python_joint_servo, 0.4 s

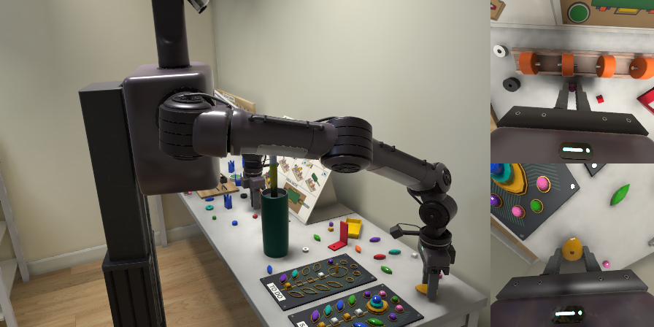R joints 83 10 -126 41 -58 22 -32, 623 -188 821, 0 0 -100, 33 94 0, 40. L joints 87 90 -127 120 -54 -19 -54, 278 381 820, 0 0 -100, 21 -98 0, 13. Torso joints 780. Base. Camera 96 -957 1460, 11 94 -33, 99 -13 -5
right.servo_j([1.449, 0.181, -2.202, 0.715, -1.011, 0.385, -0.551])
right.gripper.move(0.040)
left.servo_j([1.519, 1.567, -2.216, 2.088, -0.942, -0.330, -0.948])
left.gripper.move(0.013)
torso.move(0.780)
base.move(0.000, 0.000, 0.000)

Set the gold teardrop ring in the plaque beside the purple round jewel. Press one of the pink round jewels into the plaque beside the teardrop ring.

right.servo_j([1.529, 0.303, -2.065, 0.959, -1.116, 0.245, -0.293])
right.gripper.move(0.030)
left.servo_j([1.575, 1.562, -2.124, 2.187, -1.107, -0.311, -0.820])
left.gripper.move(0.000)
